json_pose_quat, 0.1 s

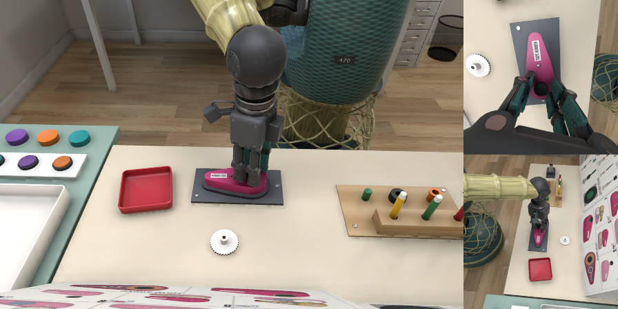R 728 -222 856, 0 0 -100, -96 27 0, 33. Camera 1164 -184 1311, -71 -12 -69, -17 99 -1
{"arm": {"position": [0.728, -0.222, 0.856], "rotation": [0.000, 0.606, -0.795, -0.001], "gripper": 0.033}}

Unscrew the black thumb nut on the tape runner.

{"arm": {"position": [0.728, -0.221, 0.855], "gripper": 0.000}}
